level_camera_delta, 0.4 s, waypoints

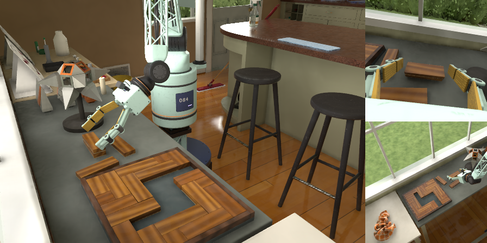R -339 528 971, -69 57 -44, -54 0 84, 154. Base. Camera 581, -1 44 90, 100 2 0

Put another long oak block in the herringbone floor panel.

R500500500500500500470 B500500500
